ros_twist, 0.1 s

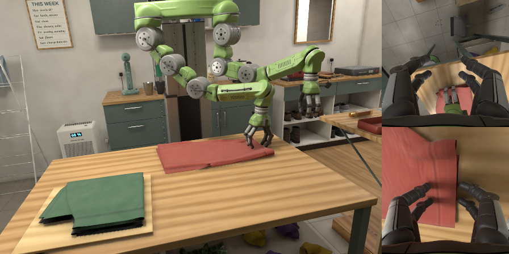R 400 223 21, 0 -11 -99, -5 99 -11, 55, tips 18 -35 146, 18 35 147, -18 35 146, -18 -35 147. L 420 464 149, 0 0 -100, 97 -26 0, 60, tips 18 38 147, 18 -38 147, -18 -38 147, -18 38 147. Base. Camera 1427 -286 488, -93 18 -31, 21 98 -7

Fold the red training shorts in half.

right_twist: {linear: {x: -0.001, y: -0.005, z: -0.019}, angular: {x: 0.00, y: 0.00, z: 0.00}}
right_gripper: {position: 0.055}
right_thumb: {thumb_x: 0.000, thumb_y: 0.000, thumb_z: 0.000}
right_index: {index_x: 0.000, index_y: 0.000, index_z: 0.000}
right_middle: {middle_x: 0.000, middle_y: 0.000, middle_z: 0.000}
right_ring: {ring_x: 0.000, ring_y: 0.000, ring_z: 0.000}
left_twist: {linear: {x: 0.000, y: 0.000, z: 0.000}, angular: {x: 0.00, y: 0.00, z: 0.00}}
left_gripper: {position: 0.060}
left_thumb: {thumb_x: 0.000, thumb_y: 0.000, thumb_z: 0.000}
left_index: {index_x: 0.000, index_y: 0.000, index_z: 0.000}
left_middle: {middle_x: 0.000, middle_y: 0.000, middle_z: 0.000}
left_ring: {ring_x: 0.000, ring_y: 0.000, ring_z: 0.000}
cmd_vel: {linear: {x: 0.000, y: 0.000}, angular: {z: 0.00}}
